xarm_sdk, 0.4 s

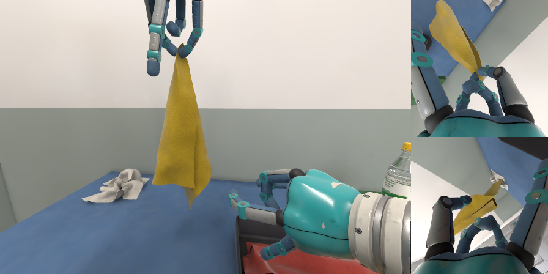R 399 -38 186, 78 60 -20, -62 79 -4, 44, tips 0 -28 123, 98 0 106, 0 30 123, 17 0 79. L 462 89 408, 62 11 -77, 3 99 16, 0, tips 0 6 121, 98 0 107, 0 -7 122, 17 0 79. Base. Head 6 12. Camera 170 10 315, 97 10 -20, 10 -99 0
right.set_servo_cartesian([398.9, -37.8, 185.8, -168.4, 78.2, -130.6])
right.set_gripper_position(298)
right.move_thumb(0.0, -28.0, 123.0)
right.move_index(98.1, 0.0, 106.5)
right.move_middle(0.0, 29.6, 123.1)
right.move_ring(17.3, 0.0, 79.2)
left.set_servo_cartesian([462.2, 88.7, 408.0, 168.1, 37.8, 171.0])
left.set_gripper_position(0)
left.move_thumb(0.0, 5.5, 120.7)
left.move_index(97.6, 0.0, 106.7)
left.move_middle(0.0, -7.3, 122.0)
left.move_ring(17.2, 0.0, 78.8)
base.move(0.0, 0.0, 0.0)
head.move(5.8, 11.6)

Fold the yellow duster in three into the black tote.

right.set_servo_cartesian([398.1, -29.9, 186.9, -186.5, 79.9, -152.6])
right.set_gripper_position(302)
right.move_thumb(0.0, -28.0, 122.9)
right.move_index(97.4, 0.0, 106.1)
right.move_middle(0.0, 30.2, 123.4)
left.set_servo_cartesian([464.8, 88.8, 413.2, 170.8, 39.2, 182.5])
left.move_thumb(0.0, -2.0, 115.9)
left.move_index(98.0, 0.0, 106.7)
left.move_middle(0.0, 0.6, 117.7)
left.move_ring(17.2, 0.0, 79.3)
